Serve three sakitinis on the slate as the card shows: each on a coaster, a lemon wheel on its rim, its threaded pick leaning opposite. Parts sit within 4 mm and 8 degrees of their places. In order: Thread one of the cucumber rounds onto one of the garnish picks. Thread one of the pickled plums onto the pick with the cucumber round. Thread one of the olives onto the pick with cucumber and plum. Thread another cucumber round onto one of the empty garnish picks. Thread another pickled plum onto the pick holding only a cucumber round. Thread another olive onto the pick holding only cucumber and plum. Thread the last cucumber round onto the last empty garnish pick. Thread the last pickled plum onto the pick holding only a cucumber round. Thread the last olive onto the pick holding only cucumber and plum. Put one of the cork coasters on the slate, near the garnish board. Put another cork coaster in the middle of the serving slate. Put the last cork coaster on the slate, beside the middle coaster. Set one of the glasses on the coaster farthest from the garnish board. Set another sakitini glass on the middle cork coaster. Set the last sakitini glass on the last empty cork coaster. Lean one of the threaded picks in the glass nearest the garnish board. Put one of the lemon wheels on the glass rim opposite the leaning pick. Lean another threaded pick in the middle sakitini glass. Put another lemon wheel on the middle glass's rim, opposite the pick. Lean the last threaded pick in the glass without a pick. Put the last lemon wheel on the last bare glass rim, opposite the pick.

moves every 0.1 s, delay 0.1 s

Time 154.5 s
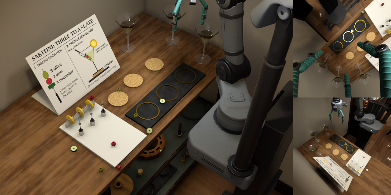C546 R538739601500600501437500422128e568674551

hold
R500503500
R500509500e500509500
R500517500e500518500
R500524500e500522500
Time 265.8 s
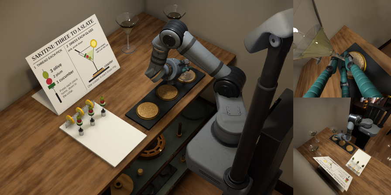C546 R548818619554550568578501437030e524724560

hold
R498499498
R494495493
R489489487
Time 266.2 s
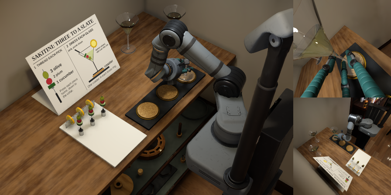C546 R547817618554550567578501437037e523724559

R483486485500499500500
R478486488500497500500
R473491501500494500500
R467496515500491500500
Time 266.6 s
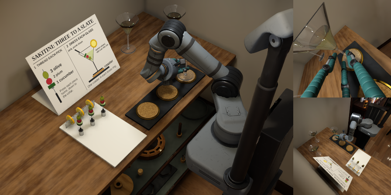C546 R539812613551551569580501440037e521720553

R461501527500487500500
R456502533500485500500
R453502535500483500500
R451502535500483500500
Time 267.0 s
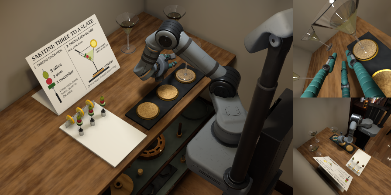C546 R522812625538551578590500456037e518722557

R451502535501482500500
R450502535501482500500
R451502535500482501500
R452502535500482501500
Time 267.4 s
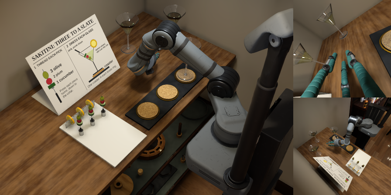C546 R501812640518550585598499479037e516727562

R452502535500482501500
R453502534500483501500
R461502527500486500500
R473501519501489500500
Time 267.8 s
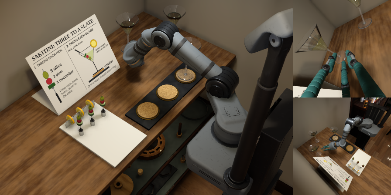C546 R481813655498550586600500503037e515733569

R484500510501493501500
R494500505
hold
hold
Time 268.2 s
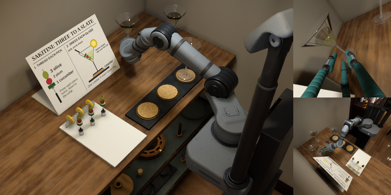C546 R475813659491550586599500510037e515735570

hold
hold
hold
R499505508
R498510517
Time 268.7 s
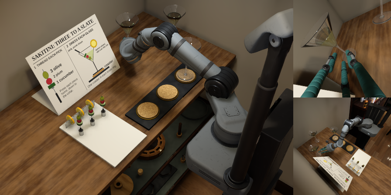C546 R475813659491550586599500511037e515736571

R498513522499499500500
R498513522
R498512521
R497511519
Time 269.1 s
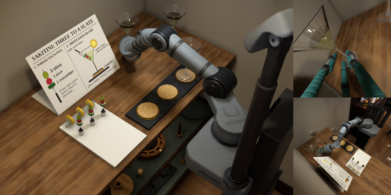C546 R474819668490551586599500511037e515744576

R497509516
R499507512
R499503506
R500500502
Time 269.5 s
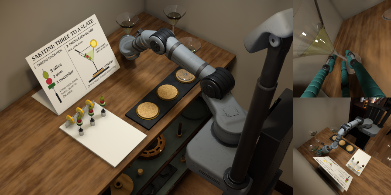C546 R474823674490551586599500511037e514749579

hold
hold
R500500500500500500475
hold
hold
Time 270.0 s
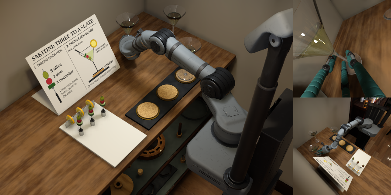C546 R474822674490550586599500512035e514749579

hold
hold
hold
hold
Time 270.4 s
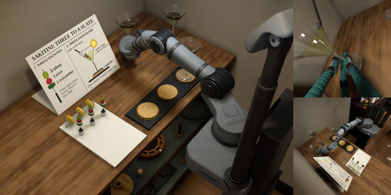C546 R474822674490550586599500512016e514749579

R500500500501500500494
R500499500
R500492500
R501484498500501500500
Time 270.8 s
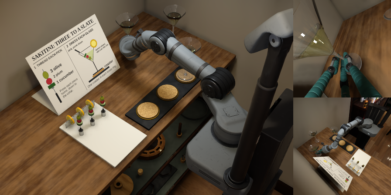C546 R474822674490550586599500512015e515748579

R507480487500504500500
R515481474500506500500
R521488464500508500500
R526494459500510499500e501481479
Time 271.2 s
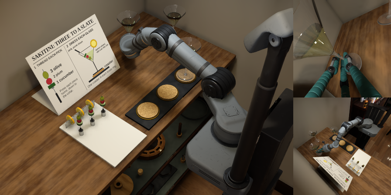C546 R478815667494550587600501506015e515737574

R527498457500511499500e498485478
R528498456500512499500
R527498456500512499500
R527498456499512499500
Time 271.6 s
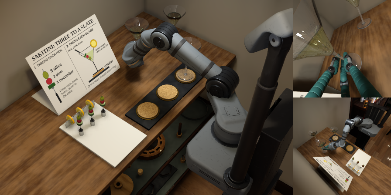C546 R489814648508550587600501491015e514731564

R528498456499512500500
R528498456500511500500
R527498455500511499500
R527498455500512499500
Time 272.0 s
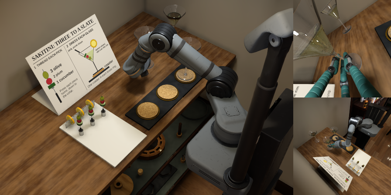C546 R501814629521550584597501476015e512725554

R526498455500512499500
R527498455500512499500
R527498455499511499500
R527498456499511499500
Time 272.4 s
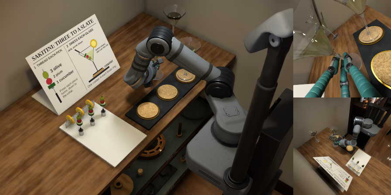C546 R512813610534550580592501460015e510722544

R525498458500511499500
R522498463500510499500
R517498472500508500500
R512499481499505500500
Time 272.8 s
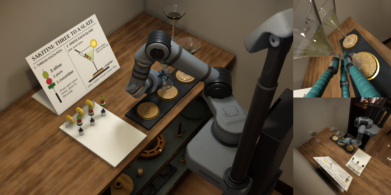C546 R521812593545550574586501448015e508720536

R507500489499503499500
R503500495
hold
hold
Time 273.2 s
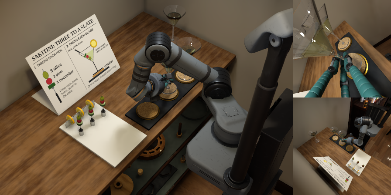C546 R524812590548550572584500445015e508720534

hold
hold
hold
R500504499500500501500e503505500
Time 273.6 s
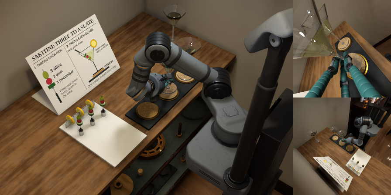C546 R524812590548550572584500445015e508720534

R500509498e499508499
R501510499e498508500
R499507500e499506501
R499506500e497504500
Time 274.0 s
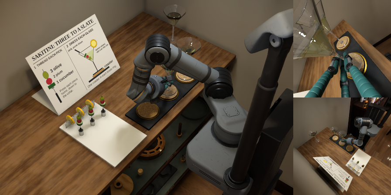C546 R524816589547550572584500445015e507723534

R500506499
hold
hold
R501500500
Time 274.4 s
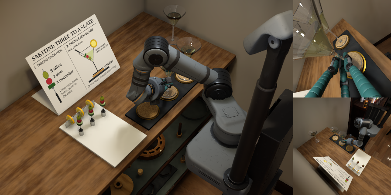C546 R523818589547551572584500445015e506724534

hold
R500500500500500500521
hold
hold
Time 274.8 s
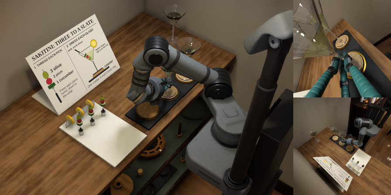C546 R524818589547551572584501445015e506724534

hold
hold
hold
hold
